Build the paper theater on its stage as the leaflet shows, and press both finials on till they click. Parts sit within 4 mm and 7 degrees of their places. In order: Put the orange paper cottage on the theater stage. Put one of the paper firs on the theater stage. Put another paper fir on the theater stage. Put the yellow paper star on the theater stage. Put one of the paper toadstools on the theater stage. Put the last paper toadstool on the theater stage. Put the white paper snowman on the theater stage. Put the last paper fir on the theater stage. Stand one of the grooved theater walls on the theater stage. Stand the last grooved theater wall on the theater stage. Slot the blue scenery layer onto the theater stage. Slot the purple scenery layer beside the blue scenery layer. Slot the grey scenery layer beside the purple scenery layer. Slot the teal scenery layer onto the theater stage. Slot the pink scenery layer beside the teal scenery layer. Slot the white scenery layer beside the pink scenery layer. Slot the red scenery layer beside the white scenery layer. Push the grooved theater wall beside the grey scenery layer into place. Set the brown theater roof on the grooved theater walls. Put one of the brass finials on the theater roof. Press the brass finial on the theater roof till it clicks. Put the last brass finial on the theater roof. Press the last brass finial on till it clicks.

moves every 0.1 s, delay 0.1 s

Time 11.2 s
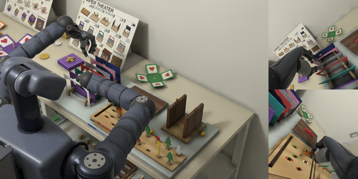C539 R481791584525596486573491568000t515541624i516554625m506545563r490543556l478542551e506735515 L444764651500600500434500425016t515469624i523437625m506438625r490460566l479461559e367740587

R500506500e498508501
R500506500500500499500e498511500
R499506499501500498500
R499505499
R498505499501500498500
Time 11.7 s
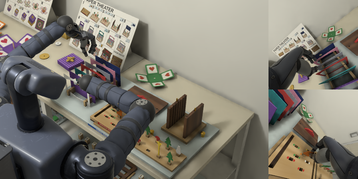C539 R481793584526596487573490568000t515541624i516554625m506545563r490543556l478542551e505738515 L444765651500600500434500425016t515469624i523437625m506438625r490460566l479461559e367740587

R499504499
R499502499501500499500
hold
hold
R501500500t501504499i501495499
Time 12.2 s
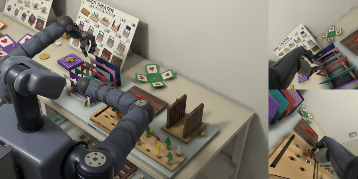C539 R480795584528595488572487568000t515541624i516554625m506545563r490543556l478542551e505740515 L444765651500600500434500425016t515469624i523437625m506438625r490460566l479461559e367740587

R501501500t500501500i500499500
Rt500499500i500501500
Rt500498500i500503500
R500500500t500496500i499504500
Rt500496500i499504500
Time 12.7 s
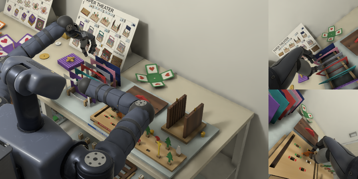C539 R480795584528595488572487568000t515538624i516556625m506545563r490543556l478542551e505740515 L444765651500600500434500425016t515469624i523437625m506438625r490460566l479461559e367740587

Rt500496500m500499503r500499502l500499502
Rt500497500i500502500m500500504r500499504l500499503
R500498500m500499508r500497505l501497504
R500492500i500501500m500500505r500499506l501499505
R500484499m500501504
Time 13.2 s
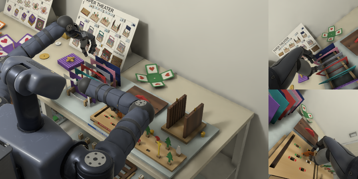C539 R480794584528595488572487568004t515533624i516560626m507544570r490540561l479539555e505739515 L444765651500600500434500425016t515469624i523437625m506438625r490460566l479461559e367740587

R502476497500500501500m500500502r500501503l500500503
R506471494501500502500m500500502r500500502
R518474485503500504500r500500502l500500502
R529481474504500506500m500500502
R537488468505500508500r500500501
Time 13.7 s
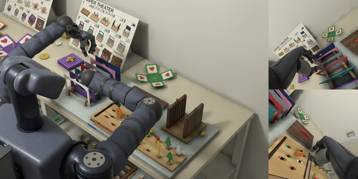C539 R485782579524597491573488568004t515533624i516561626m507544572r490541565l478539559e512734512 L443765651500600500434500425016t515469624i523437625m506438625r490460566l479461559e367740587

R540494465505500509500
R540501465505500509500m500499501e546506452
R538506466506501508500e541507449
R533512470505501507500e532508453
R526518476503500506500
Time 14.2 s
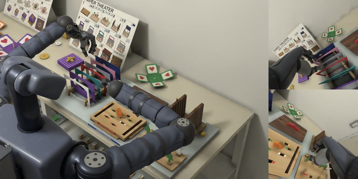C539 R507783560508600503575493566004t515533624i516561626m507544574r490541566l478539559e541738483 L444765651500600500434500425016t515469624i523437625m506438625r490460566l479461559e367740587

R515525486502500504500
R506528495
R501523499
R500515500
R500507500
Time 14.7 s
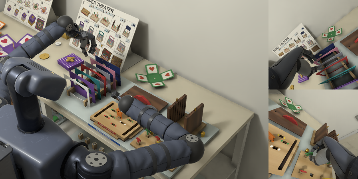C539 R511794556504600504575494566004t515533624i516561626m507543574r490541566l478539559e544744476 L444765651500600500434500425016t515469624i523437625m506438625r490460566l479461559e367740587

R500503499
R500501500
hold
R500500500
hold
hold
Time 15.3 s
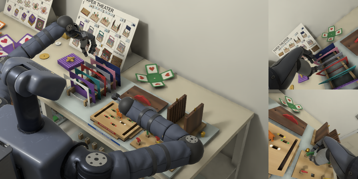C539 R511795556504600504575494566004t515533624i516561626m507543574r490541566l478539559e543745476 L444765651500600500434500425016t515469624i523437625m506438625r490460566l479461559e367740587

R501500500500499500500
R501499501t500504500i500496500
R501499501t500505500i500495500
Rt500505500i500495500
Rt500505500i501494500
Rt500505500i501494500
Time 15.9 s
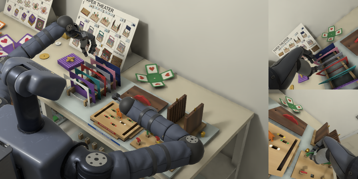C539 R512795557504600504574494567000t515538624i516556626m507543574r490541566l478539559e544745476 L444765651500600500434500425016t515469624i523437625m506438625r490460566l479461559e367740587

hold
Rt501504498i501494498m500500499r500500499
Rt501510496i501492497m500500497r500500497l501500497
R500499500i501493497
R500492500i501495498m500500497r500500497
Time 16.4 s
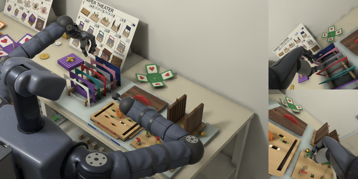C539 R512795557504600504574494567000t515538625i517551625m507543573r490541565l479539559e544745476 L444764651500600500434500425016t515469624i523437625m506438625r490460566l479461559e367740587

R499482500t502510497i501496498m500500497r500500497l501500498
R498468502e500482505
R495457505m500500497r500500497l500500498e499477508
R486455514e492476520
R478461522m500500497r500500497l500500498
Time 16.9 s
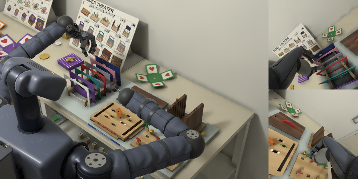C539 R510780558504600505574494567000t515538625i517551625m507544568r490540560l479539555e542735480 L444764651500600500434500425016t515469624i523437625m506438625r490460566l479461559e367741587

R471469530
R466477535m500500497r500501498l500501498
R464486536
R463493536e465491537
R463499537i500496498m500501498r499501499l500501499
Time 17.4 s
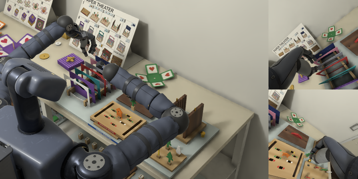C539 R493767576504600504574495567000t515538625i517551625m507544564r490541557l479540552e526729501 L444764651500600500434500425016t515469624i523437625m506438625r490460566l479461559e367741587

R464507537501499500500
R468520533
R473531527t502511496i501497498r500501499
R482536518e479515512
R491536509
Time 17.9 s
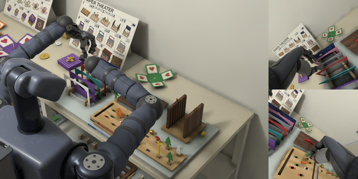C539 R476774592504600504574495567000t515538625i517551625m507545563r490542556l478541551e510733513 L444765651500600500434500425016t515469624i523437625m506438625r490460566l479461559e367741587

R497527503
R500518500
R501509500
R500504500
R500502500
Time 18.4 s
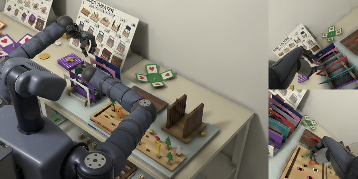C539 R474787595504600505574494567000t515538625i517551625m507545563r490543556l478541551e507739514 L444765651500600500434500425016t515469624i523437625m506438625r490460566l479461559e367741587

hold
hold
hold
R501501500500502500500
R502501500500505500500
R502503501500505500500
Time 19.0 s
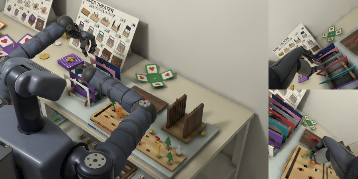C539 R474787595504600504575494566000t515538625i517551625m507545563r490543556l478541551e506739515 L444764651500600500434500425016t515469624i523437625m506438625r490460566l479461559e367741587

R501504501
R500505500
R500505500
R500506500
R500506500
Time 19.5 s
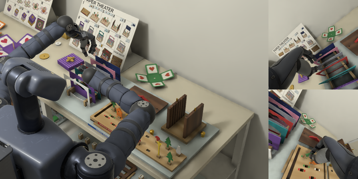C539 R475790595504600504577494563000t515538625i517551625m507545563r490543556l478541551e505741515 L444764651500600500434500425016t515469624i523437625m506438625r490460566l479461559e367741587

R500505501499500501500t503511496i500497498
R501505501498500501500
R501505501498500501500
R501504500
hold
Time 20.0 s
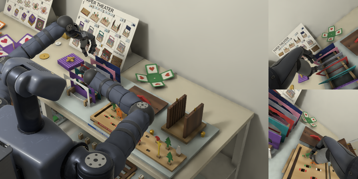C539 R475793596503600502577496563000t516538624i517551625m507545563r490543556l478541551e505742515 L444765651500600500434500425016t515469624i523437625m506438625r490460566l479461559e367741587

hold
hold
R500500500t501507498i500498499
R500501500t500502500i500499500
Rt500499500i500501500
Rt500498500i499503501
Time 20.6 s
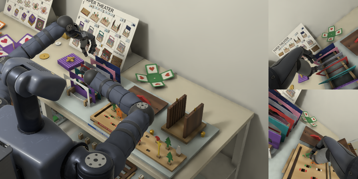C539 R475793596503600502577497563000t515537625i517551625m507545563r490543556l478541551e505742515 L444765651500600500434500425016t515469624i523437625m506438625r490460566l479461559e367741587

Rt500497499i499504501
Rt501496499i499508501m500500501r500500501l500500501
Rt500493500i498512501m500499506r500500503l500500503
Rt500497500i499510500m500498507r500499503l500499503
Rt500501500m500499507r500498507l501498505
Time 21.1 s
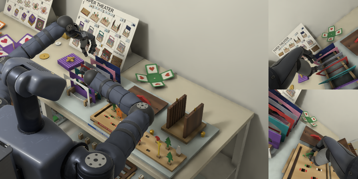C539 R475793596503600502577497563003t516532624i516556627m507544564r490542557l478541552e505742515 L444765651500600500434500425016t515469624i523437625m506438625r490460566l479461559e367741587

R500497500t500503500i500502498m500500506l500499503
R500491500i500499499m500501503r500500504l500500503
R500483500m500500502r500500502l500500502
R500475499m499500501r500500502
R503472496e506484498
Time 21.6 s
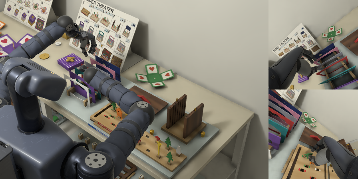C539 R475788596503600502577497563005t515533624i515561626m507543573r490541565l478540558e505739515 L444765651500600500434500425016t515469624i523437625m506438625r490460566l479461559e367741587

R512476487l501500501e517486492
R521482478m500500501e528491485
R530489470e537496477
R535493466500499500500e541498471
R536496464e541497467
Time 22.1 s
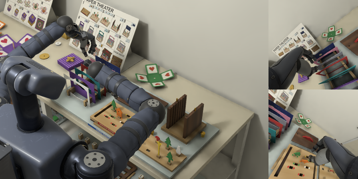C539 R485778585503600503577496563004t515533624i515561626m506543574r490541566l479540559e521735506 L444765651500600500434500425016t515469624i523437625m506438625r490460566l479461559e367740587

R536498463500499500500
R536499463
R536500463500499499500
R536500463
R536501463500499500500e526498456
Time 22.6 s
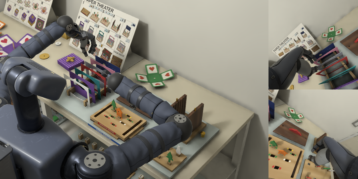C539 R503777567504600504576495565004t515533624i515561626m506543574r490541566l479540559e537735489 L444764651500600500434500425016t515469624i523437625m506438625r490460566l479461559e367740587

R535502463e525498451
R535503464e520500452
R535506464500499500500e517503449
R534511466e513504450
R528516472e508506458
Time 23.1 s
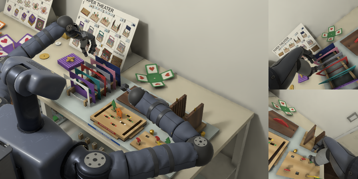C539 R525779546504600505575494566004t515533624i515561626m506543574r490541566l479540559e551736457 L444765651500600500434500425016t515469624i523437625m506438625r490460566l479461559e367740587

R520523479500500499500e504509469
R510528489e501511484
R503528497e500510495
R501521500500500500500
R500513500
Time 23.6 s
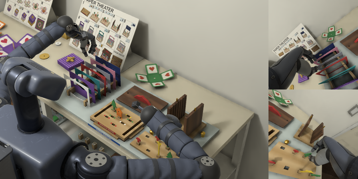C539 R532791538505600505575494566004t515533624i515561626m506543574r490541566l479540559e552740449 L444765651500600500434500425016t515469624i523437625m506438625r490460566l479461559e367740587

R500507500
hold
hold
R500500500
hold
hold
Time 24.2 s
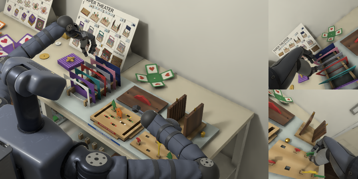C539 R532795538504600505575494566004t515533624i515561626m506543574r490541566l479540559e551742449 L444764651500600500434500425016t515469624i523437625m506438625r490460566l479461559e367740587

R500499500500499500500
R501499500500498500500t500505500i501494500
hold
Ri501493500
Rt500504500i501494499
R500497500t500504500
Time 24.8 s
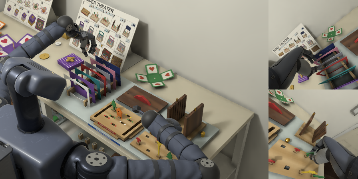C539 R532795538504600505573494568000t515537624i516555626m506543574r490541566l479540559e552742448 L444764651500600500434500425016t515469624i523437625m506438625r490460566l479461559e367740587

R500490500t500501500i500498500
R499480501t500504498i500494498m500500499
R496467503t500508497i501489496m500500497r500500497l500500498
R491459508t501508497
R482462518t501509497m500500497r500500497l501500497e497483528
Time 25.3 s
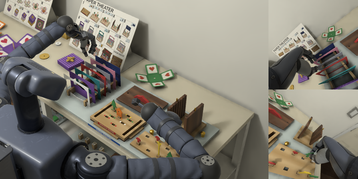C539 R531782540504600505574493567000t515538624i517551625m506543572r490541564l479540557e552737451 L444764651500600500434500425016t515469624i523437625m506438625r490460566l479461559e367740587

R473471528i501492497m500500497r500500497e494485541
R467482535m500500497l501501498e489490549
R465491537499501500500m500500497r500500497l500500498e484496552 Le500500500
R464497538e480497552
R463503537m500500497r500500497l500500498e477501548
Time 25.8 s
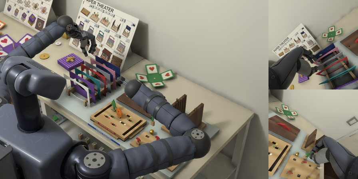C539 R513773558504600504574494567000t515539624i517552625m506543568r490540560l479540554e544732477 L444765651500600500434500425016t515469624i523437625m506438625r490460566l479461559e367741587

R463505537e474501546
R464508536m500500497r500501498l500501498
R467511534
R473514528
R483520517m500501498r499501499l500501499
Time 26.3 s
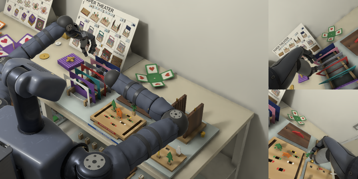C539 R495778577504600504574494567000t515539624i517552625m506543564r490541557l479541552e529735498 L444764651500600500434500425016t515469624i523437625m506438625r490460566l479461559e367741587

R492523507
R498519502
R500513500m500501500r500501499e500504499
R500507500
R500504499
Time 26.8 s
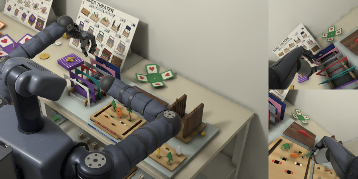C539 R493786579504600504574494567000t515539624i517552625m506545563r490542556l478542551e527739500 L444764651500600500434500425016t515469624i523437625m506438625r490460566l479461559e367741587

hold
R501500500
hold
hold
hold
R501500501500501500500
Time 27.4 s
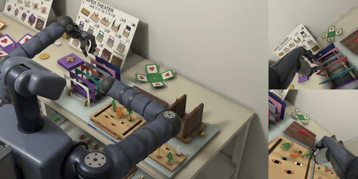C539 R493787579504600504574494567000t515539624i517552625m506545563r490542556l478542551e527739500 L444765651500600500434500425016t515469624i523437625m506438625r490460566l479461559e367740587

R502501503500502500500
R502503503
R501504501
R500505500
R500506499
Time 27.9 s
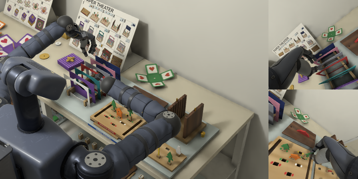C539 R494789580504600504575494566000t515539624i517552625m506545563r490542556l478542551e527740500 L444765651500600500434500425016t515469624i523437625m506438625r490460566l479461559e367740587

R499506499
R499506499501500500500
R499506499502500499500
R499505499
R499504499501500499500
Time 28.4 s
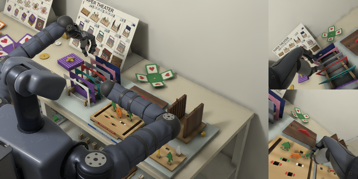C539 R493792579505600506575492565000t515539624i517552625m506545563r490542556l478542551e527742500 L444764651500600500434500425016t515469624i523437625m506438625r490460566l479461559e367740587

R499503499501500499500
hold
hold
Ri501493497
Rt501504499i501496499
R500500500t500499500i500500501
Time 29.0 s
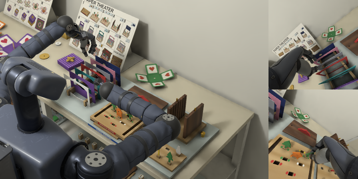C539 R493793579506600507575491565000t515539624i517552625m506545563r490542556l478542551e527743500 L444765651500600500434500425016t515469624i523437625m506438625r490460566l479461559e367740587

Rt500498500i500501500
R500501500t500497500i500502499
Rt500497500i499507501
Rt500496500i498513501m500499503r500499502l500499502
Rt500496500i498514500m500499506r500499504l501498503
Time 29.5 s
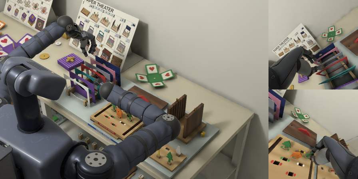C539 R493793579506600507575491565000t515534624i516553626m506545563r490542556l478542551e527743500 L444764651500600500434500425016t515469624i523437625m506438625r490460566l479461559e367740587

Rt500499500i499507499m500499504r500497505l501498505
Ri500500499m500498505r500499506l500499503
R500498500m500499504
R500491500m500499504r500501503l500500502
R500482499r500500502
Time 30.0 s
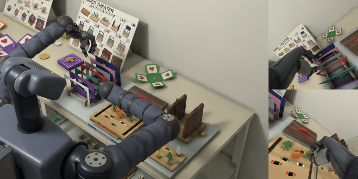C539 R493793579506600507575491565004t515533624i515561626m506543571r490540564l478540556e527743500 L444765651500600500434500425016t515469624i523437625m506438625r490460566l479461559e367740587

R501475499m500500502r500500502e502486500
R503472495m500501502l500500502e505484497
R509474484e513486488
R516480471e522490477
R522486461499500501500l501500501e528492467
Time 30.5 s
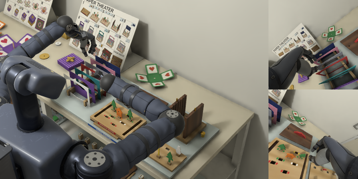C539 R496780575506600507575491565005t515533624i516561626m506543574r490540566l478539559e530736498 L444765651500600500434500425016t515469624i523437625m506438625r490460566l479461559e367740587

R525491456e529496461
R525494454e528498457
R525496454499499501500e526498453
R525497454e523499450
R525498454e518498450
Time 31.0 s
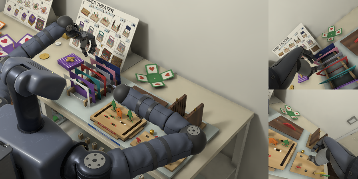C539 R509775551505600507575492566005t515533624i516561626m506543574r490540566l479539560e545734476 L444765651500600500434500425016t515469624i523437625m506438625r490460566l479461559e367740587

R525501454498500501500
R524504457
R519509466
R512515476
R506522488
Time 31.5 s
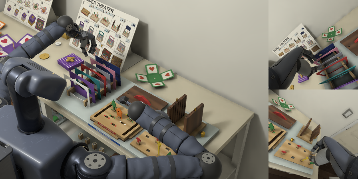C539 R521779528504600505575494566005t515533624i516561626m506543574r490540566l479539560e552735446 L444764651500600500434500425016t515469624i523437625m506438625r490460566l479461559e367740587

R502526497
R500522501
R500515500e500504499
R500508500
hold
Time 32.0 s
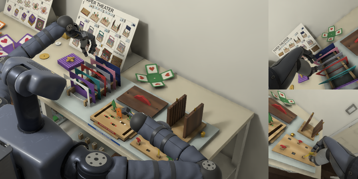C539 R522789527504600505575494566005t515533624i516561626m506543574r490540566l479539560e552739444 L444764651500600500434500425016t515469624i523437625m506438625r490460566l479461559e367740587

R499501500
hold
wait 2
R501499500500499500500
Rt500504500i500496500
Rt500505500i500495500
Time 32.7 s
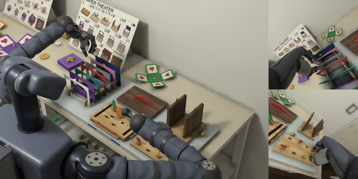C539 R522789527504600505574494567004t515533624i516561626m506543574r490540566l479539560e552739444 L444764651500600500434500425016t515469624i523437625m506438625r490460566l479461559e367740587

Rt500505500i501495500
Rt500505500i501494500
R500500500t500504500i501495500
Rt500505500i501495499
Rt500503499
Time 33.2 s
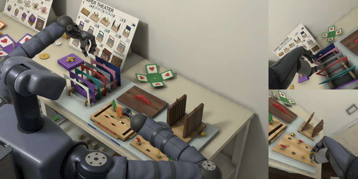C539 R522789527504600505574494567000t515539625i516554626m506543574r490540566l479539560e552739444 L444764651500600500434500425016t515469624i523437625m506438625r490460566l479461559e367740587

Rt501507497i501492497m500500498r500500498l500500498
R500499500t501509496i501490496m500500497r500500497
R500493500t501510497m500500497l501500497
R500483500m500500497r500500497
R498469503t501509497m500500497r500500497l501501498
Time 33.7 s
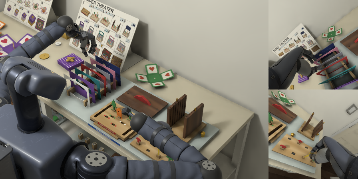C539 R522787527504600505574494567000t515539624i516553625m506544571r490540563l479539557e552738444 L444765651500600500434500425016t515469624i523437625m506438625r490460566l479461559e367740587

R496459507m500500497r500500497l500500498
R491458517e499479526
R486462528m500500497r500500497l500500498e495479539
R481469536e492481546
R478476540e488486549
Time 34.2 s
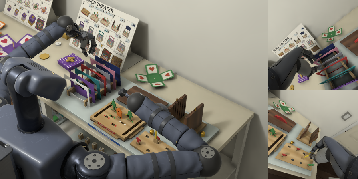C539 R518766536504600505574494567000t515540624i516553625m506544567r490540559l479540554e550728460 L444764651500600500434500425016t515469624i523437625m506438625r490460566l479461559e367740587

R477482543m500500497r500501498l500501498e484490550
R477486544e480490549
R477491545
R477493545t502509497m500501499r499501499l500501499
R476496545
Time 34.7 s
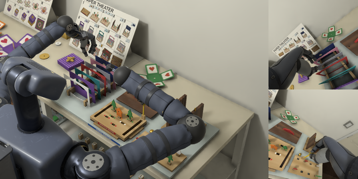C539 R506759558504600504574495567000t515540624i516553625m506544564r490541557l478541552e542724481 L444764651500600500434500425016t515469624i523437625m506438625r490460566l479461559e367740587

R476499545
R477506544r500502499
R479515540e471502530
R485526529e479509521
R492533517e490517510
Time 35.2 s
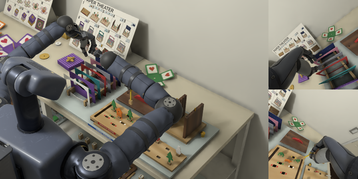C539 R492762583504600504574495567000t515540624i516553625m506545563r490543556l478542551e523725503 L444765651500600500434500425016t515469624i523437625m506438625r490460566l479461559e367740587

R498538507e498520503
R500536501
R500526499
R500516499
R500508500
